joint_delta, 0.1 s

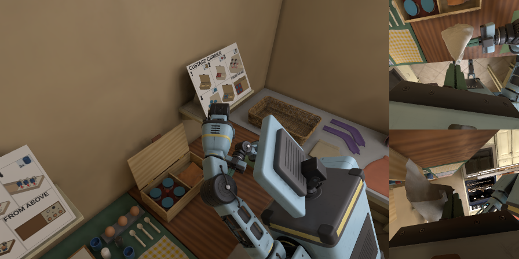R joints 82 31 -45 103 -65 63 -51, 473 1 159, -20 95 -25, -98 -21 -1, 2. L joints 158 7 -93 61 128 -115 40, 490 47 369, -16 5 -99, -34 -94 1, 2. Torso joints 336. Base. Camera 82 678 1141, 51 -57 -65, -74 -67 0

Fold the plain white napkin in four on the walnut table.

R513518493516497499520499 L502516501522511518549503 B500500500
